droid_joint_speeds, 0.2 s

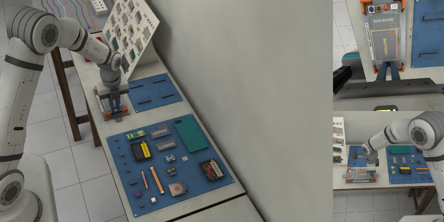R joints -42 34 106 0 40 -50, 446 349 32, 0 0 -100, 100 4 0, 12. Torso joints 440. Camera 291 -598 965, 26 66 -71, 94 -35 2

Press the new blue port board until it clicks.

[0.01, -0.16, 0.02, 0.00, 0.13, -0.01, 0.89, 0.001]
